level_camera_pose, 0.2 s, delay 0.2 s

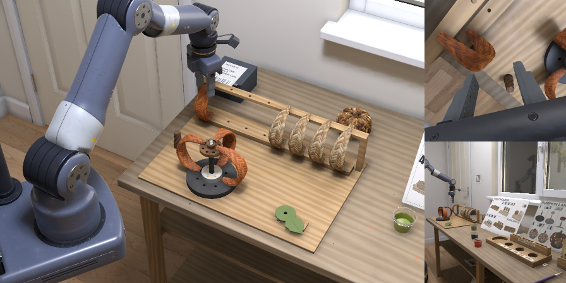R -42 1196 1514, 1 100 0, 52 0 -85, 47. Base. Camera 2115, -1 68 73, 100 2 0
R489799629501600500552500415047 B500500500

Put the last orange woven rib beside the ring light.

R486802632500600500586500448047
